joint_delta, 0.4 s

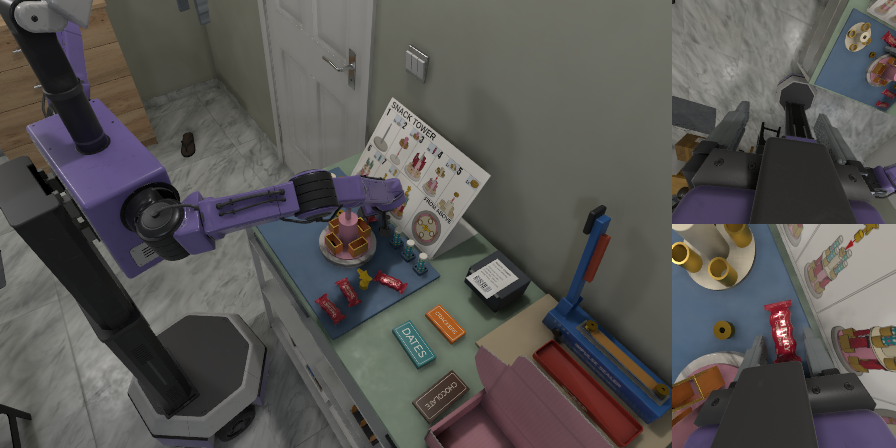R joints 102 31 28 63 7 -48 -75, 632 -269 33, 19 46 -87, 92 -39 -1, 53. L joints 157 34 55 78 16 -144 93, 443 227 543, 0 0 -100, 0 -100 0, 94. Torso joints 789. Base. Camera -56 -882 1056, 43 48 -76, 74 -67 0

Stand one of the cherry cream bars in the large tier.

R497500501500500503498500 B500500500
